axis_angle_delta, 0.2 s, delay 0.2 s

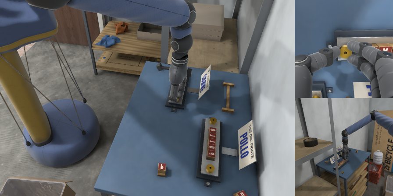R 481 -753 50, 0 0 -100, 72 69 0, 13, tips 0 -18 175, 15 16 177, -15 18 177. Base. Camera 34 -1345 761, 33 63 -70, 88 -47 -1

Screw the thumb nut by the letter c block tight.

position: -0.1 0.2 0.0; rotation: -0.01 0.02 -1.00 44.8; gripper: 0.0; thumb: 0.0 2.7 -1.4; index: 0.0 -2.2 -1.0; middle: 0.0 -2.3 -1.0
base: 0.0 0.0 0.0
